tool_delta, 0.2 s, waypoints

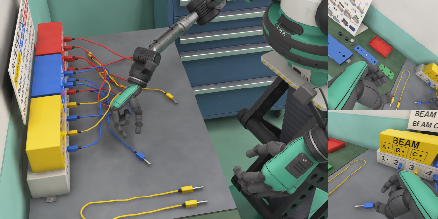R -126 865 985, 22 82 -52, -94 3 -35, 13, tips 15 27 125, 15 67 125, 6 43 74, -10 40 66, -22 39 60. L 134 621 609, -48 57 67, 55 -40 73, 25, tips 15 -26 124, 21 -67 126, 4 -67 125, -12 -68 122, -27 -69 109. Base. Camera 939, -2 62 78, 100 3 0

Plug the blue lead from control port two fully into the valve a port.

R499492518517499475501t500499499i500501500m500500500r500500500l500500500 L500500500500500500501r500501500l500500500 B500500500
